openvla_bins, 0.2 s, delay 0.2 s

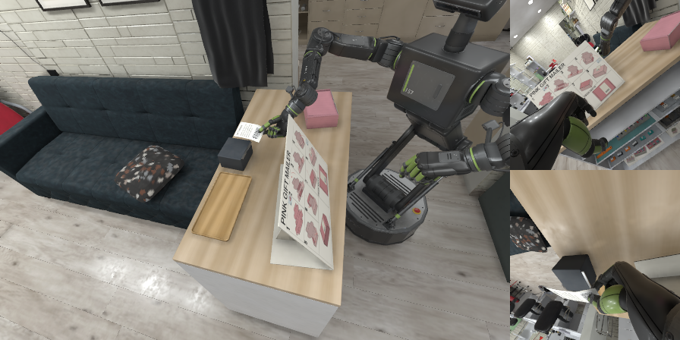R 25 -157 951, -94 34 -7, 18 65 74, 0, tips 15 44 124, 20 53 125, 6 45 63, -10 41 57, -22 41 51. L 465 23 685, -5 58 81, 93 33 -17, 28, tips 15 -17 125, 15 -77 125, 6 -43 74, -10 -41 66, -21 -39 60. Base. Camera 761, -13 -64 -75

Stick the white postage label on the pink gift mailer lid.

155 120 122 126 125 122 0 129 128 128 128 128 128 128 128 128 128 128 128 128 128 128 128 128 128 128 128 128 74 128 128 128 128 128 128 128 128 128 128 128 128 128 128 128 128 128 128
